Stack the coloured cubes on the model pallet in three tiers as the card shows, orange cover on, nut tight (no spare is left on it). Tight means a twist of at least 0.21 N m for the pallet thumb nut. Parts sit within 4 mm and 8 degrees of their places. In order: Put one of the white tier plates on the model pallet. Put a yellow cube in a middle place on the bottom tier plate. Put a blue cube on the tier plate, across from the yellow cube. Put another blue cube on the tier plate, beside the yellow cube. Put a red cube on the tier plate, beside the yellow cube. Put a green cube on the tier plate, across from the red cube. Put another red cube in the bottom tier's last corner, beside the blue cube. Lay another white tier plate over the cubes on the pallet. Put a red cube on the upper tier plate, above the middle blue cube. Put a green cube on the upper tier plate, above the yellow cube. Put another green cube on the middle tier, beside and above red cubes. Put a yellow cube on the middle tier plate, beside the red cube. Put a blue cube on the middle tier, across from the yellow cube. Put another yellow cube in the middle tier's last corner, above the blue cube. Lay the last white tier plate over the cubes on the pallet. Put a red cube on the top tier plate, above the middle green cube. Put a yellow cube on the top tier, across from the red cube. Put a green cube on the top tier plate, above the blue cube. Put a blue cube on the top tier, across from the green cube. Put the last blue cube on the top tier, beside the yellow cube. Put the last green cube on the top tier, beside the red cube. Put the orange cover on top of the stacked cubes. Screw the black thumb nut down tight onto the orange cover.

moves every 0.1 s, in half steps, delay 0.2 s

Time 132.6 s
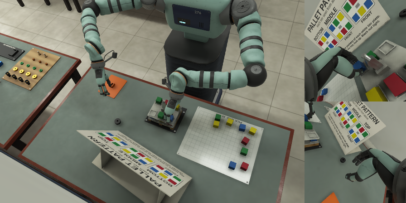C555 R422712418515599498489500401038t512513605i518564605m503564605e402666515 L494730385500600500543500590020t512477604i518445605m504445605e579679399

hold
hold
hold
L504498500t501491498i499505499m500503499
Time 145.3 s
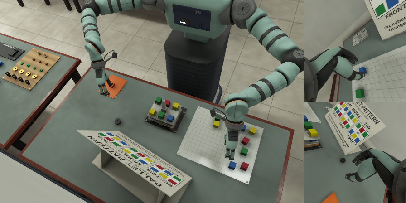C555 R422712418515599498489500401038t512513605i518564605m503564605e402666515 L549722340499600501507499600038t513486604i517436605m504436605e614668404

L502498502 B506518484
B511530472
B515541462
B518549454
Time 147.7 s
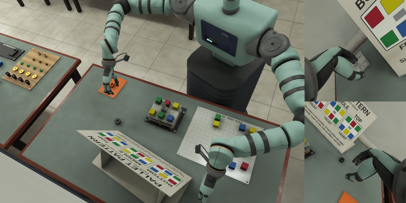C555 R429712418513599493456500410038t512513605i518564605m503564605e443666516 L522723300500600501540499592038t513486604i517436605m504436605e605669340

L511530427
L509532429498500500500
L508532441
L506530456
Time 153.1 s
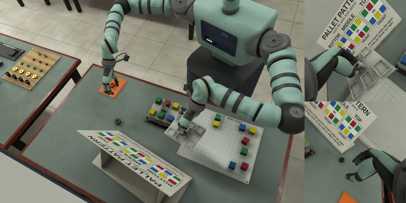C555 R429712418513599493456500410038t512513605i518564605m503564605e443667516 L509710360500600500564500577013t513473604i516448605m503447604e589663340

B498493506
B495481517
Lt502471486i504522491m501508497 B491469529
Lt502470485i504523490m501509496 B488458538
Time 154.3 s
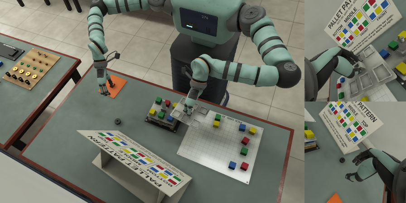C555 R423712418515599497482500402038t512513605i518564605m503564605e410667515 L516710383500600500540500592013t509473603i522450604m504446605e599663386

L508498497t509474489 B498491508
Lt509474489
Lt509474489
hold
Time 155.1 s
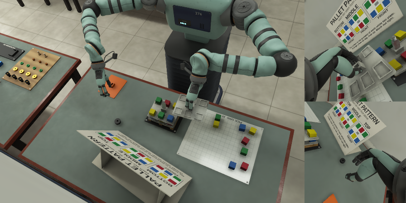C555 R422712417514599498488500401038t512513605i518564605m503564605e402667514 L517710388500600500534500594013t512473604i519448605m504447604e599663397

L434472515500508500500
L425476525500508500500
R502496502 L424484533498508502500
L432494533498508502500
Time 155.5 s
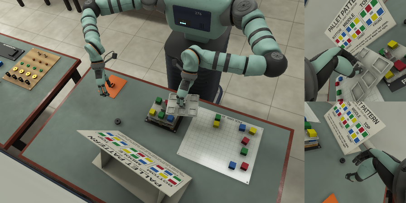C555 R422712417514599498488500401038t512513605i518564605m503564605e402667514 L506705391500600500538499592013t514473604i515447605m503449604e588661396

L445502529500508502500
L464508520
L478508514500502502500t501474488i502519492m501506497
L491504507
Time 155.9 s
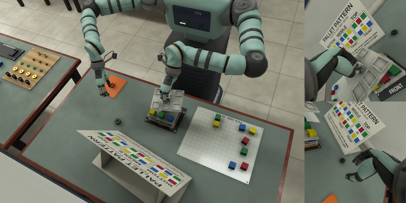C555 R422712417515599498488500401038t512513605i518564605m503564605e402667514 L490704397500600500543500590013t515473604i515447605m503449603e573661396

hold
hold
hold
Lt505474488m499510496
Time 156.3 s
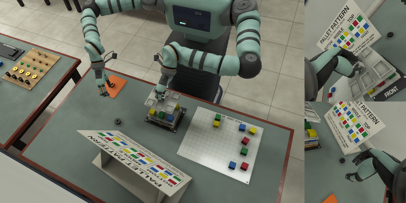C555 R422712417515599498488500401038t512513605i518564605m503564605e402667514 L487706399500600500544500590013t512473603i521448605m504446604e569662397

hold
L506496501
hold
L504496500t507474488
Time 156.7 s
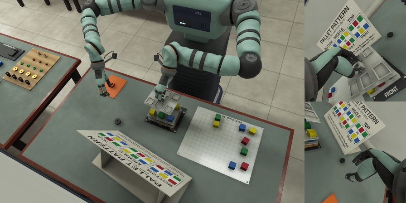C555 R422712417515599498488500401038t512513605i518564605m503564605e402667514 L487706399500600500544500590013t511473603i521448605m504446604e569662397

hold
hold
L502498500498494500500
L502502500498486502500
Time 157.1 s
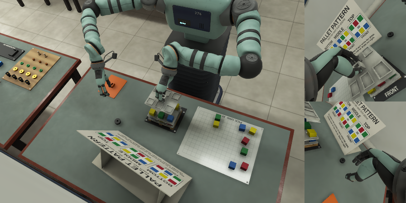C555 R422712417515599498488500401038t512513605i518564605m503564605e402667514 L487706399500600500544500590013t513473604i521448605m503447604e570662396

L502508500498490502500
L504512500
L504514500
L504514502
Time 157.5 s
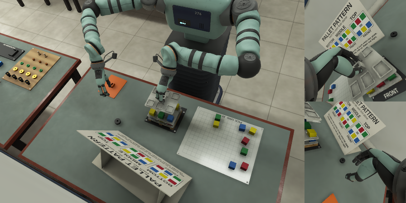C555 R422712417515599498488500401038t512513605i518564605m503564605e402667514 L487707398499600499538501592013t513473604i521448605m503447604e568662397

L502516502
L502518502
L504522500
L504528500
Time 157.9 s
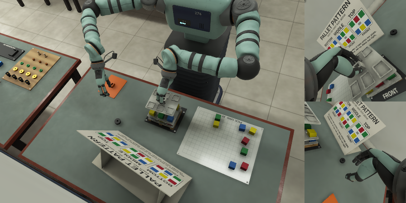C555 R422712417515599498488500401038t512513605i518564605m503564605e402667514 L487711398499600499539502592013t513473604i521448605m503447604e568664397

L502532502
L502530502
L502522502
L502514502t506474488i496519491m501509496
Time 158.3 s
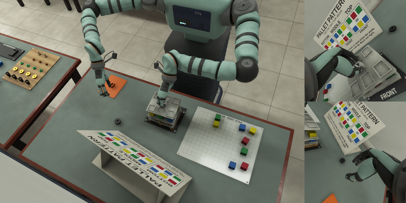C555 R422712417515599498488500401038t512513605i518564605m503564605e402667514 L487718398499600499538502592013t513473604i521448605m503447604e568669397

L502508500
L504504500
L504502502
L502498502t506473487i495520491
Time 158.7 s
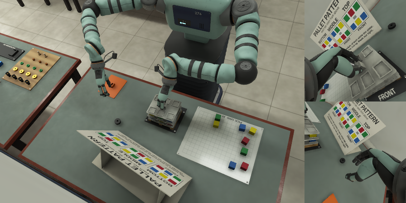C555 R422712417515599498488500401038t512513605i518564605m503564605e402667514 L487723398499600499539502592013t513473604i522449605m504447604e568672397

hold
hold
L502498502t503485495i498511496m500505498
Lt500501500i502501500m501500500
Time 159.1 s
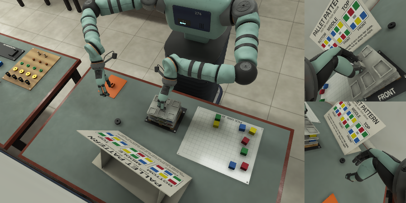C555 R422712417515599498488500401038t512513605i518564605m503564605e402667514 L487723398499600499539502592013t514473604i520448605m504447604e568672397

Li501499500m500499500
Lt501501500i501499500m500498500
L502496502t501501500i501498500m500498500
L502494500t501502500i501498500m500497500
L504492500t500510500i500491500m500491501
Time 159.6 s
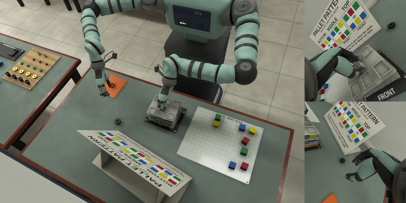C555 R422712417515599498488500401038t512513605i518564605m503564605e402667514 L487723398499600499539502592018t513476604i521446605m504445604e568672397

L506492501t499510500i498491500
L515486495i497493500
L529480487
L555484473500502500500i498499500m499499500
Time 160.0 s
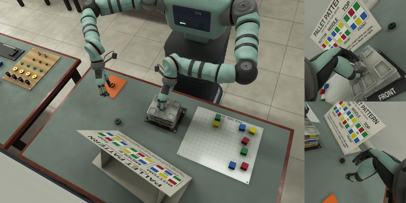C555 R422712417515599498488500401038t512513605i518564605m503564605e402667514 L488722398499600499539502592034t513484604i520438605m504437605e569672397

L576488459i499499500
L586494446500504500500
L589504439
L585508436502504498500
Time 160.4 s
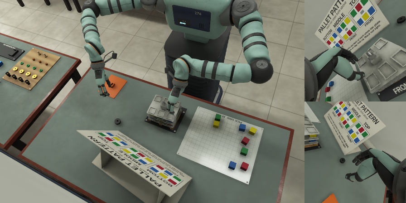C555 R422712417515599498488500401038t512513605i518564605m503564605e402667514 L501719391499600499540502592038t513486604i518436605m503436605e581670396

L583508434502504498500
L581510432500504500500
L581512430
L581512430500504500500
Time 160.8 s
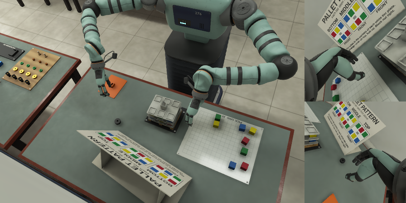C555 R422712417515599498488500401038t512513605i518564605m503564605e402667514 L520722376499600500543501590038t513486604i518436605m503436605e603669398

L579512430500504500500
L577512429500504500500
L577512431
L579514432498504498500
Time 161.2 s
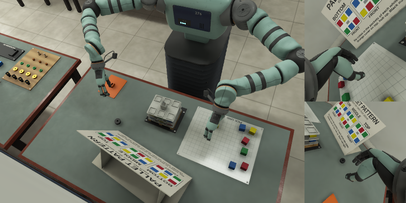C555 R422712417515599498488500401038t512513605i518564605m503564605e402667514 L537725360499600500546500589038t513486604i518436605m503436605e617668404

L577516431
L575518433500504500500
L573522439500504500500
L564522446
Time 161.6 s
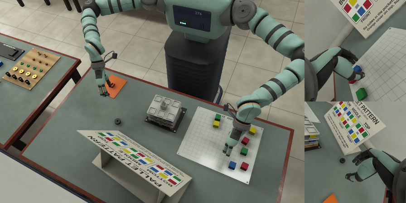C555 R422712417515599498488500401038t512513605i518564605m503564605e402667514 L555729344500600500548500588038t513486604i518436605m503436605e624667407

L551522455498502500500
L535522469
L522522482
L511512493
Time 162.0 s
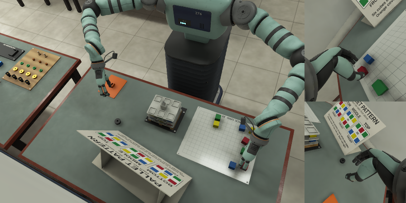C555 R422712417514599498488500401038t512513605i518564605m503564605e402667514 L568735332499600500550500586038t513486604i518436605m503436605e624670408

hold
hold
hold
hold
